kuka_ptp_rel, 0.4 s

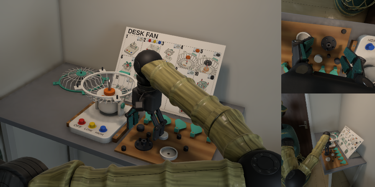R joints 154 78 41 130 -72 -94 67, 503 -400 896, 0 0 -100, 34 94 0, 90. Torso joints 429. Camera -397 -620 1543, 84 23 -49, 28 -96 4

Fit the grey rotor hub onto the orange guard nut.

PTP_REL {A1 -1.62, A2 0.58, A3 0.31, A4 0.44, A5 -1.31, A6 0.63, A7 0.14}
